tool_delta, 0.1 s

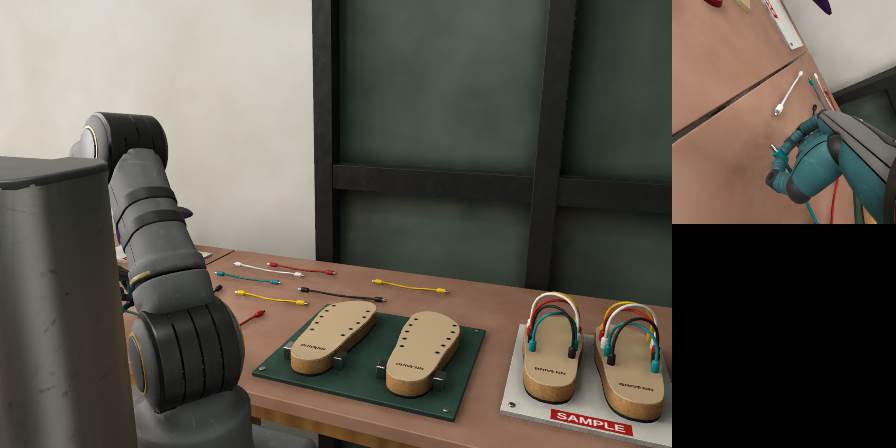R -400 424 953, 16 98 -7, 39 0 92, 0, tips 15 29 90, 16 47 91, 5 38 53. Base. Camera 454, 0 26 97, 100 1 0

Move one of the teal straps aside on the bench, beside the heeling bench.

R520501524500500500499t501511495i502488493 B500500500
